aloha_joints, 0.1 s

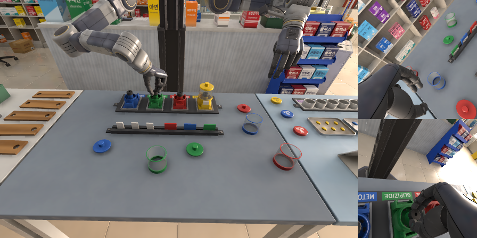R joints 33 65 -86 90 102 -91 -85, 355 -60 78, 0 -1 -100, -78 62 0, 17, tips 14 31 124, 23 63 125, 6 63 125, -10 42 56, -22 42 51. L joints 95 87 -82 107 96 -62 -10, 425 373 202, 0 0 -100, -93 36 0, 29, tips 15 -25 125, 23 -69 126, 6 -69 125, -10 -40 66, -21 -39 60. Torso joints 565. Base. Camera 982 36 445, -77 1 -64, 0 100 2
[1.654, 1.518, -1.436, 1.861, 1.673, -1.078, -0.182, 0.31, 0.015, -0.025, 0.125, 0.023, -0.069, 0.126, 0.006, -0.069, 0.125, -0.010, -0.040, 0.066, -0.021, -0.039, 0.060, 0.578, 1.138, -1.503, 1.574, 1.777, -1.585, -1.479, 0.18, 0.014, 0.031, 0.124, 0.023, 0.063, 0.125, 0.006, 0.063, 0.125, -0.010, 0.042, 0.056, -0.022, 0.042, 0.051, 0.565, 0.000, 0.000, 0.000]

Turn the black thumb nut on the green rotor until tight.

[1.654, 1.515, -1.439, 1.860, 1.669, -1.076, -0.183, 0.30, 0.016, -0.025, 0.125, 0.023, -0.069, 0.126, 0.006, -0.068, 0.125, -0.010, -0.040, 0.066, -0.021, -0.039, 0.059, 0.772, 1.066, -1.542, 1.743, 1.645, -1.376, -1.098, 0.03, 0.016, 0.047, 0.119, 0.022, 0.056, 0.123, 0.006, 0.056, 0.122, -0.010, 0.042, 0.056, -0.021, 0.042, 0.051, 0.567, 0.000, 0.000, 0.000]
